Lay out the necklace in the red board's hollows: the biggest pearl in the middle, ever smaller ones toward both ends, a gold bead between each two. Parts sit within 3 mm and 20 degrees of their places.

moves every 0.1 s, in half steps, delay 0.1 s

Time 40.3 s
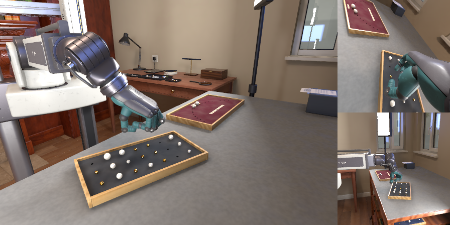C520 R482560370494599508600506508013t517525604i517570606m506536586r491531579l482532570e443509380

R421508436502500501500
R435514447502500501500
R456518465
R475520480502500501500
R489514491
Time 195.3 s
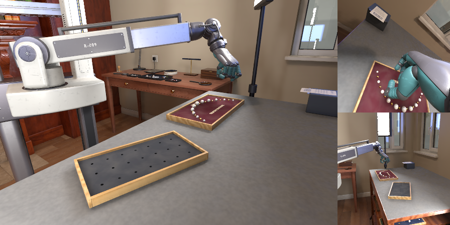C520 R563544469494600508562510422015t517524604i517572606m507536586r491531579l482532570e522494479

R465464496
R477476494
R488488496
hold
hold
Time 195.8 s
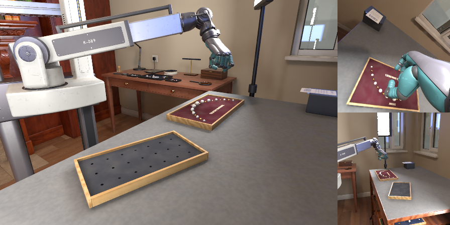C520 R555536468494600507562510422015t517524604i517572606m507536586r491531579l482532570e514487479

hold
hold
R500500497
hold
hold
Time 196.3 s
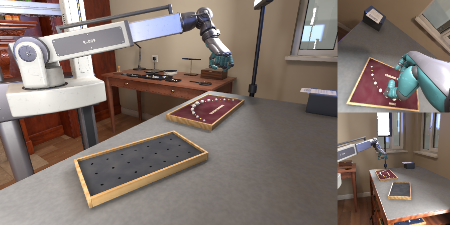C520 R555536468494600507562510422015t517524604i517572606m507536586r491531579l482532570e514487479

hold
hold
hold
hold
hold
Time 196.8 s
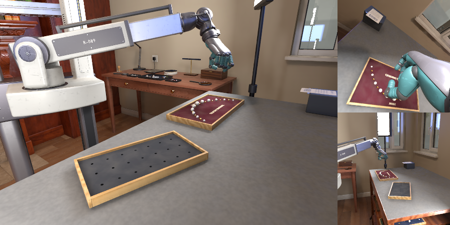C520 R555536468494600507562510422015t517524604i517572606m507536586r491531579l482532570e514487479

done
